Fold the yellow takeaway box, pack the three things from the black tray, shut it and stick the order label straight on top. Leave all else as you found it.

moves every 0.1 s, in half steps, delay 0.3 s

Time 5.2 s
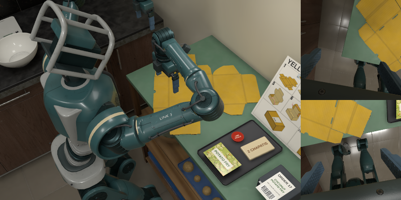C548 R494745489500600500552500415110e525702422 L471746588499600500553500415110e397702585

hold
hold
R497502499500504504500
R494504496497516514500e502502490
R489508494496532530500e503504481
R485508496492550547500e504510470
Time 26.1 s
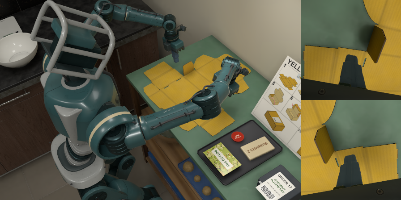C548 R552797509492599511557513419000e526722440 L501798576508599489558486420000e426721582

R432520436494500496500 L420520457505500507500e448500516
R433522438495500498500e503498448 L422520456504500505500e448512516
R435522441494500496500e504506455 L422522458504500505500e455514511
R436522445492500497500 L428524460507500506500
R445530454492500497500e503516477 L438532464507500506500e479524507
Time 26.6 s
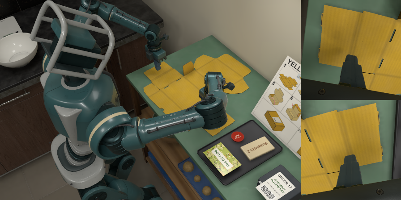C548 R536801490498600503558504418000e528714423 L478802567503600497559496419000e411716587

R457538466494500496500e504528489 L455540472504500505500e490532507
R477534482 L476536484
R493524494 L493524494501500502500
R500520500 L499520498
R500518500 L500518500
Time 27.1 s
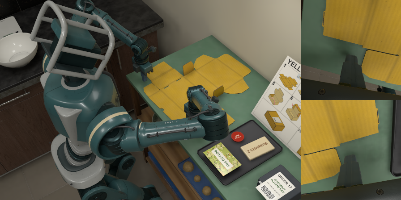C548 R522809478502600498558497418000e529717414 L462810558499600502559502419000e403722590

R500510500 L501512502
hold
hold
R494502507498498501500 L503508492
R488500512 L505504482
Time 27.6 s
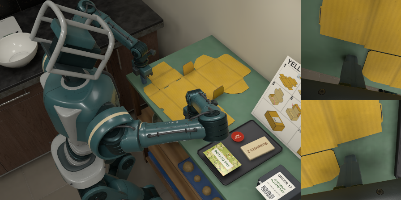C548 R521812477502600498558497418000e529720415 L462813558499600502558502419000e404724590

R485500515501498502500 L509504476
R490500513 L510504478
R492500512 L510504483
R493500510 L509502485
R496494506 L508498488
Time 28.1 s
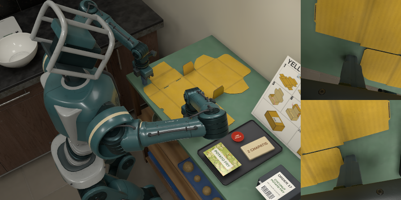C548 R519812480501600498559497419000e529720417 L463813555498600503559503419000e406724589

R498486505 L508490488
R494478507 L509480490
R491474510502498499500 L509472490
R489470514499498498500 L510468487500500500500
R488468516497500497500 L512468484503500503500
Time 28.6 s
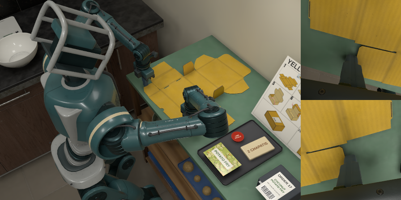C548 R519811481502600497558496419000e529720419 L464812553497600503559504419000e409724589

R485468520494500496500 L515468480506500504500
R487474519493498494500 L515474480506500504500
R499492503503498503500e498492495 L503492497497502497500e493492503
R512514484516500512500 L489514516484502488500e442510517
R516530478526500519500 L485530522474500481500e416530522
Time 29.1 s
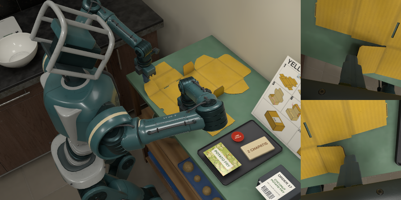C548 R517802483506599491558490419000e528715422 L465804551494599508559510420000e412720587

R511538484529500522500 L488536516471500480500e418536516
R503538497529500522500 L498536505471500480500e439532509
R496528506529500522500 L507528495471500478500
R492504512529500522500 L509504490470500476500
R490484513529502520500 L508484488471500478500
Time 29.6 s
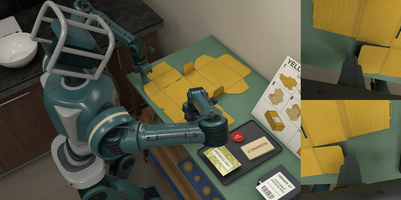C548 R519808480493599510559512420000e529719410 L463810554506599490558488420000e400724590

R487466519522502516500 L513466481478500484500
R477462528514500511500 L520460471487500490500
R468464542 L531464456493502494500
R463472551 L538472448
R459486555500500500500 L541484445e565484498
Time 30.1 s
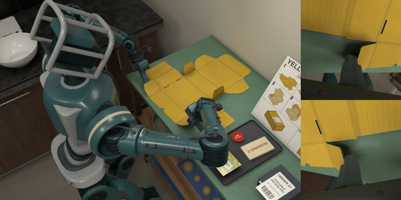C548 R516806484476592533553540426000e528726398 L466807551524592467554460426000e387729591

R459500555e508492562 L540498443
R460518553 L538518446
R464530548 L535532450
R472540536 L527540462
R483538525 L519538474
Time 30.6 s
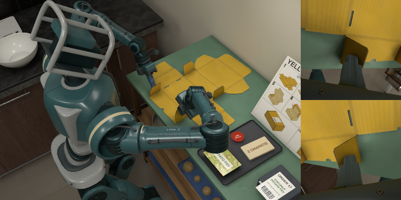C548 R506802497475591534553542426000e529725409 L476803537525591466553458426000e399726590

R490526513 L508526488
R498506501 L500506500
R512470484499500498500 L487472519501498502500
R528442464496500495500e499458457 L473444538504498505500
R537438451487500490500e496448460 L464440548513500510500
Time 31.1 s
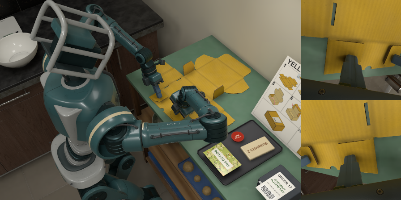C548 R501810505475591534553542426000e530729420 L481811529525591466553458426000e412730588

R541456445479500487540e494454472 L461454554520502515540
R549474443475500483540e494462485 L462472563525500517540
R558488444474498481540e494468492 L464486573526500519540
R572498449475498483540 L472498585523500518540
R584504459480500485540 L486506593520500515540e491488500
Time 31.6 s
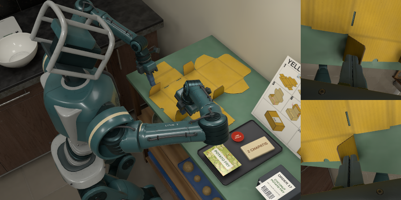C548 R509798494482595524556530423005e529719412 L473799541518595476556470423004e403723590

R592514475487500490540 L504514594513500510540e502498499
R593520492494500496533 L520518591507500506535e511506500
R589526503 L529524586e517510499
R581530506 L531530576503500501500
R563538509499500498500 L530538559
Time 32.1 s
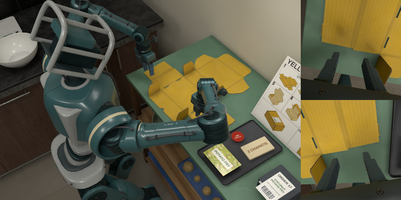C548 R531798483494600507559509420050e528715410 L470800564505600492558490419049e399719590

R544546511 L524546540
R523540507 L513540520
R508526503 L505526507
R500518500 L502518499
R500518500 L500518500
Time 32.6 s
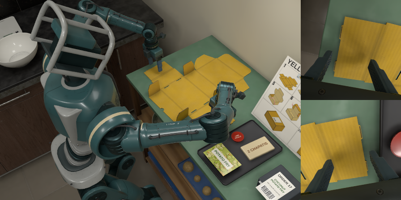C548 R548808485495600506559508419070e530723416 L477810580504600493559492419070e405724589

R500512500 L500512500
hold
hold
R497504508 L507506495
R494500516501502502500 L513504490
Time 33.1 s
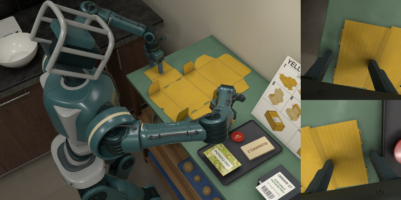C548 R548812485496600506559507419070e530726418 L477813580504600494559493419070e407726589

R490500522e499494518 L517502484
R490498517e499494513 L516500482
R493492510e500496504 L510494487
R496484506e499490498 L505484491
R492474508 L507474490
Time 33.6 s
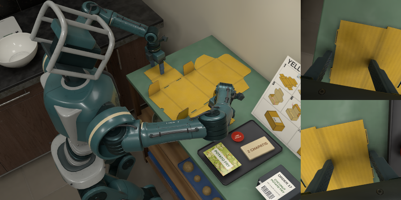C548 R547812488496600506558507419070e530725420 L479813579504600495559494419071e409726589

R491466510503498503500 L508468488496500495500
R489462516510500507500 L511462484490500491500
R485460520516500511500 L513458481484502489500e484490503
R482458523520500515500 L518456477480502485500e477490503
R484460522523498518490 L516460478477500482490
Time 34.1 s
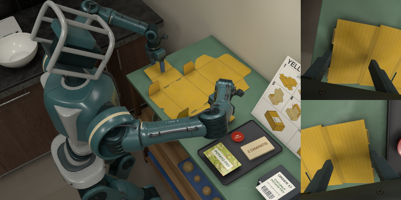C548 R547806488495600506558508419072e530723420 L480808577505600494559492420072e408724589

R498478501 L501478497
R516502478506500504484 L482502523494500496484
R526528465500500500500 L474528535500500500500
R524544465497500499492 L475544533501500502491
R517552475501500502500 L483552525500500500500
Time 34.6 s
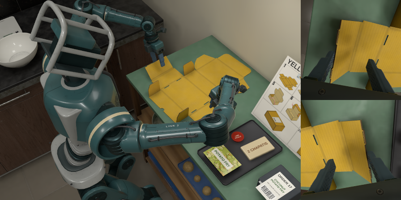C548 R545797490486597519557524421058e529722413 L481799576514597481557476422058e402723590

R509548490506500504500e501522497 L492548512496500495500
R494528507510500507500e501518497 L504528494490500493500
R483504521512500508500e499514498 L515506480488500492500
R484484522516500511500e500508491 L518482477486500489500
R485468522519500513500 L516466476483500486500
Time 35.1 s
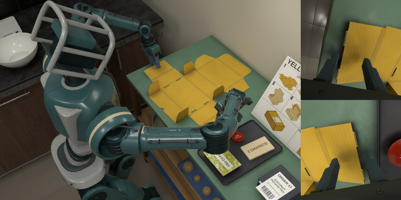C548 R550809484484597521556526422046e530728410 L476810582515596479557474422046e398728590

R477458532522500516500 L523456468478502484500
R471458539522500516483 L526458460475502483483
R479472527513500510500 L518470472
R488480516503500503473 L510482483497500499474
R494496507494500496500 L507496490507500506500e514486498
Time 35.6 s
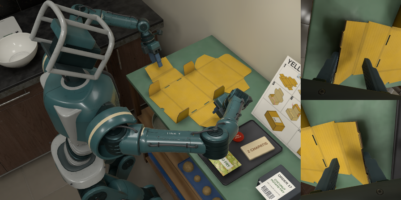C548 R546802489475590535552543427046e529730406 L480803577525590465553457427046e396730591

R500508500488500492475 L502508499512500508476e519482498
R503512497487500490500 L498510505512500508500e513488499
R504508494490500493500 L496508506509500505500
R509506490 L493506510506500504500
R509504490497500497500
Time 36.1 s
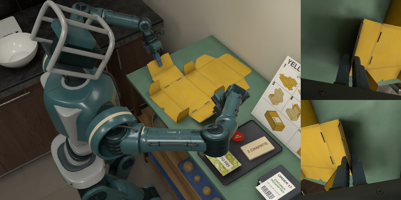C548 R544800492475591533553541426005e529729408 L483801574524591467554459426005e397728591

hold
hold
R507498495484500488500 L498498505516500511500
R502494499471500480500 L502494499527500521500
R499490503467500475500e498454551 L503490497532500523500
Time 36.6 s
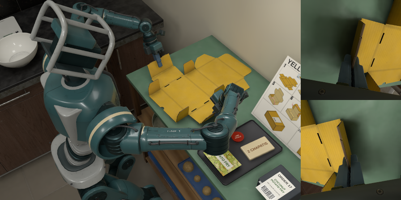C548 R543801493476592532554540426002e530728409 L482802573523592468554460426002e398727590

R497488503468500477500e495454559 L504490494532500523500
R498486505468500477500 L506486493532500523500
R497482508470500476500 L509482490529500522500
R492474512471500478500 L510474487529500520500e563464475
R488468518474500481500 L512468482526500519500e563464470
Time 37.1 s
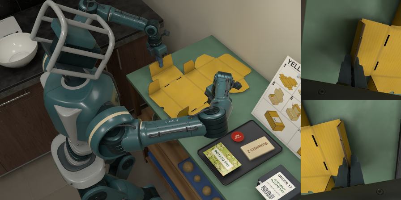C548 R542798494492599510558513419002e529720419 L484800572508599490558487420002e408722589

R484462524480500485500 L518460477520500515500e556466469
R479458531486498489500 L521458469514500511500e548472470
R474456535490498491500 L523458464510500509500e544474470
R471462539493500494500 L526462460507500506500
R471470543497500497500 L532470458503502503500
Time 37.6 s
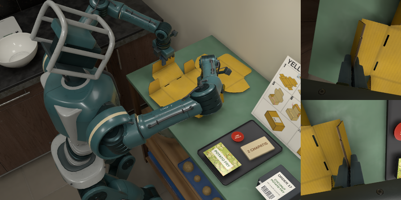C548 R539790499509599486557484420002e525712436 L487792567491599513558516420002e424713582

R471478539 L529478461
R493492510509500505500 L507492490491500495500
R518506477518500512500 L482506523483500486500
R530518459524500516500e533510416 L469516540475500483500
R530522459526502519500e529518413 L470522541475500483500
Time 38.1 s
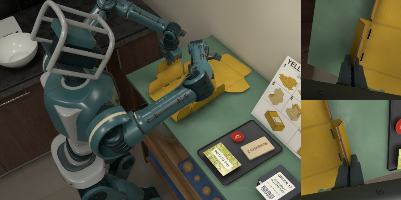C548 R532782509512598482557478421002e520708447 L494783557487598518557522421002e434708574

R528522464528502518500e524526415 L473524538472500482500
R524522470525500517524 L479522531475500483524
R513514481516500511500 L487514519484500489500
hold
hold
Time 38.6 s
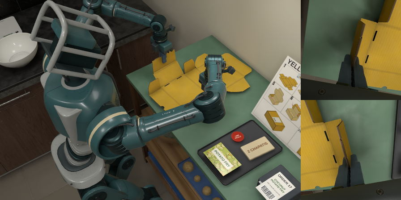C548 R539787499496600505558506419002e527712428 L487788567504600495559493419003e416714585

hold
hold
R500496500 L498496501
R504478494503500503500 L494478507497500497500e486488502
R505460487506500504500 L489460509494500496500
R497458473503500501500 L474458505499500498500
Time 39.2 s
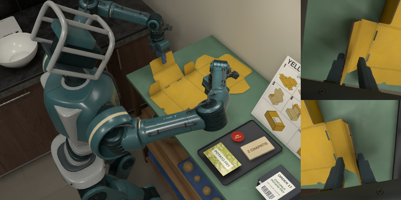C548 R540788497493599509558512419026e528715422 L486790569507599490558488420026e410717587

R485470461494500496500 L457470497507500506500
R469482444484500489500 L437482486516500511500
R461492436478500485500 L428492479520500515500
R472496456484500489500e492474486 L450498485514500511500
hold
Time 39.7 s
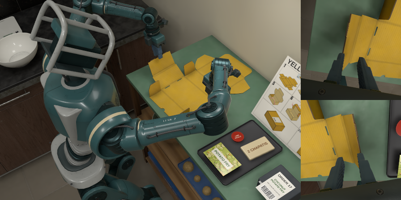C548 R539780492492599510558513420026e528711415 L481782570507599490558488420026e404714588

L498502501501500502500
hold
hold
R472508501508500488500 L507500497502514499540
R448518501516500476500 L517500495504528498540e522494495
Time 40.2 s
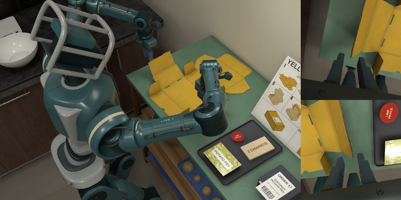C548 R534779483500600500559500419026e526706411 L471781567500600500559500419026e400712588

R436520499520500471500 L520498491504532500540e524490494
R437518501523500472500 L520498491504532500540e524492494
R444522507524500474500 L519500494504532498540
R452524515524500476500 L519500494504534498540
R456528519527502477500 L520500491504534500540
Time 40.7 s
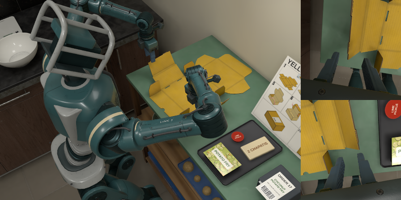C548 R525782483514599509558499419026e525704408 L473781566501600502545501411049e403711588

R459528522528502479500 L520498491504532500534
R462528523528502479500 L520498491504532498500
R468530527526502480500 L518500492504534498500
R486542532520500487500e509550551 L519500494504534498500
R509554535512500493490e507548541 L521500493504532500500
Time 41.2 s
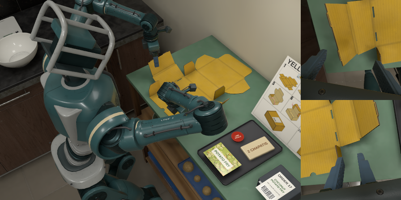C548 R512789487535589531558505419026e526707413 L479780564502600505516505401094e408710586

R519548529e503538527 L520498491504532500500
R517534519502500499478e503524512 L520498491504532498500
R510516509 L520498491504532498500
L520500491504532498500
R502502499 L518500492504534498500e515496494
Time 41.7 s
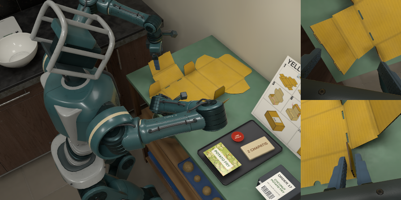C548 R510800495545579542558510419016e529719425 L484780562504600508485508402110e413710585

R502502499498500501500 L518500492504534500500
R505500502490500511500 L521498493504532500500
R511498504482500523500 L523500492504532498500
R511498506478500529500 L520500491504532498500
R511500506478502529500e493464503 L520500491504532498500
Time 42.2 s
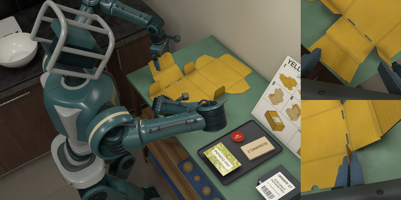C548 R511802496545579543559510420002e529720425 L489780559508599509455512411110e417710584

R511500506476502530500 L521498493504532498500
R511502506476502530500 L521500493504532500500
R512502508476500530500 L516504493504528500500
R512504508478500529500 L513510494504520498500e509498496
R510504509478502529500 L507518497502512499500
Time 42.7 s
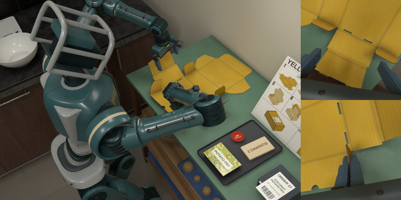C548 R514801498524593528556510418002e527712425 L494780557512599509431515429110e421711582

R510506509478502529500 L504522498
R510506509478500529500 L501528502
R510508509478500529500 L501526502
R510510509478500529500 L500516500
R510510509478500529500e492532547 L500506500
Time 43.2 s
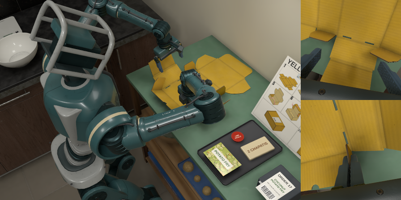C548 R517800500498600509553508416002e527714429 L497783556514599510420517442110e424712582

R510512507480500529500
R508512508479500527500
R508512508479500527500
R508514509480500529500
R508514509480500529500
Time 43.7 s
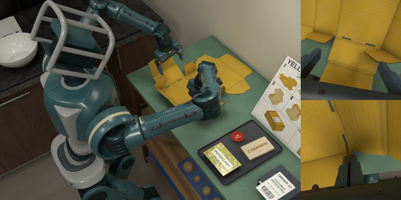C548 R520801502470595489552506415002e526723439 L497787556514599510420517442110e424713582

R506514508481500526500
R502510504488500516500
R498508501
R497506499500500500500
hold
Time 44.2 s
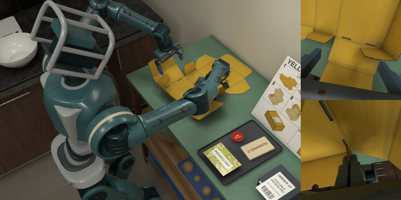C548 R523803504447580472551503414002e518737457 L497787556514599510420517442110e424713582

hold
R492506497500502500500 L499500498
R488504492 L497500497
R486504489500502500500 L496500495
R486504489498502501500 L494500496
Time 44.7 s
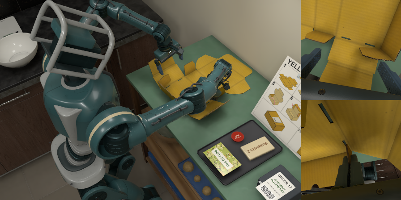C548 R523803505445579471550503414002e516739459 L497787556514599510420517442110e424713582

R488506492498502501500 L494500496
R491506495 L494500496
hold
R497506497
hold
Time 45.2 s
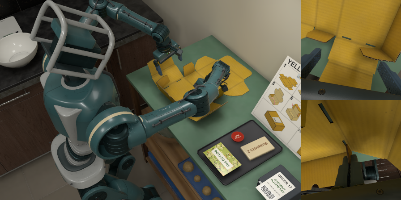C548 R520803503445579472548502412002e520737454 L496786555514599510420517442110e423713582

hold
L508516499500504500500
L513532501500506500500
L512534501
R497506497500500500522 L506524499501502497500
L502510499
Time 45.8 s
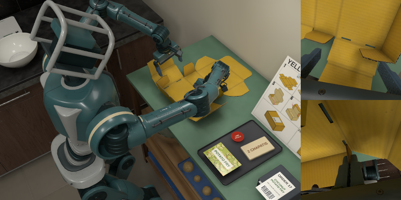C548 R520803503445579472548502412002e520737454 L497789554514599510419517443110e424714582

hold
hold
R505494502
R526468515
R547444527501498497506
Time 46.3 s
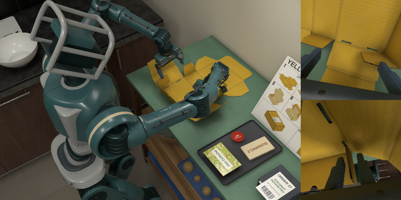C548 R519804502445579472548503412024e520737453 L498792554514598510419517445110e425716582

R549446531509498490500
R541462530515496480500
R541474528519494474500e506456493 Le498500501
R539480529520494471500e509452485
R540484531522494471500
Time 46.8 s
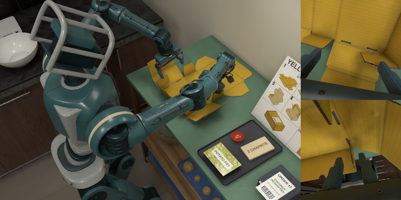C548 R528794507449583475549504413030e517735459 L498792554514599509419517444110e425716582

R545490533523496472500
R557508540524496474500
R565526544523498479500
R548540534518500486500
R527546521509500492500
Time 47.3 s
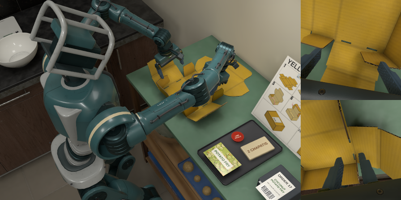C548 R539789516474596491555507417030e519725456 L498792554514599509419517444110e425716582

R507550510505500496500
R495546504
R498528501
R500510500
hold
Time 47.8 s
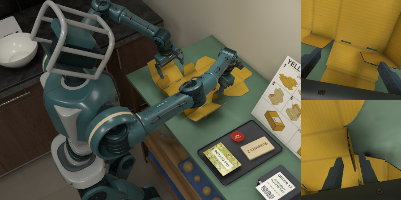C548 R548800522483599501556511418030e516732460 L498792554514599509419517444110e425716582

R500502500500500500470
hold
hold
hold
hold
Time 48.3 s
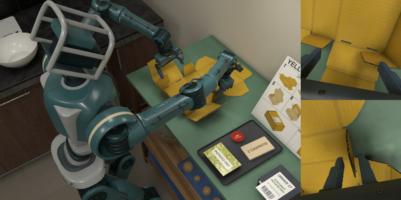C548 R548803522484599502556511418023e516734460 L498792554514599509419517444110e425716582

hold
R499500503501500497500
R497498499506498489500e523470468
R494496496513498481500
R492496492518500477500
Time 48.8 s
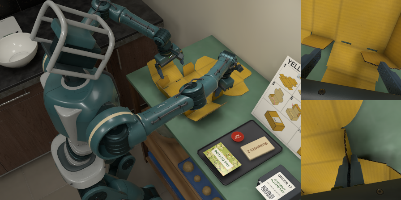C548 R548803522484599501556510418002e516734460 L498792554514599509419517444110e425716582

R492496491519500474500
R490496491520500471500
R490496491520498471500e510452458
R492498491520498471500e505458467
R492500491518498472500e505474467
